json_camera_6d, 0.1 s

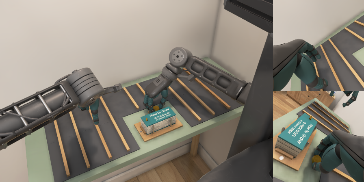R 80 65 911, 4 78 63, -92 27 -28, 20, tips 15 29 124, 24 64 125, 6 64 126, -10 40 64. L -145 74 747, 5 76 65, 42 58 -70, 61, tips 15 -9 124, 24 -85 125, 6 -85 125, -10 -40 66. Base. Camera 1469, -6 -77 -63
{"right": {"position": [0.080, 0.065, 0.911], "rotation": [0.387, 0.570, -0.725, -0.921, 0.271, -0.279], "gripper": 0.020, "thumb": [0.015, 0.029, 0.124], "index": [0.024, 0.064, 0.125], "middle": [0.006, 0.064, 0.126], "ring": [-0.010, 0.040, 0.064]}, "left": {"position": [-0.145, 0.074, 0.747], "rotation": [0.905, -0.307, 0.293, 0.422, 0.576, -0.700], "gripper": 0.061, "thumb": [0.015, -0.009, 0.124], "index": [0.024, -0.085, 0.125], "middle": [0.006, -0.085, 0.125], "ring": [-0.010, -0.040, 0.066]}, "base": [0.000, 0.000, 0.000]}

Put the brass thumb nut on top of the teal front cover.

{"right": {"position": [0.079, 0.062, 0.908], "rotation": [0.387, 0.570, -0.725, -0.921, 0.270, -0.279], "gripper": 0.005, "thumb": [0.015, 0.038, 0.122], "index": [0.023, 0.061, 0.125], "middle": [0.006, 0.059, 0.124], "ring": [-0.010, 0.040, 0.061]}, "left": {"position": [-0.145, 0.074, 0.747], "rotation": [0.905, -0.307, 0.293, 0.422, 0.576, -0.700], "gripper": 0.061, "thumb": [0.015, -0.009, 0.124], "index": [0.024, -0.084, 0.125], "middle": [0.006, -0.085, 0.125], "ring": [-0.010, -0.040, 0.067]}, "base": [0.000, 0.000, 0.000]}
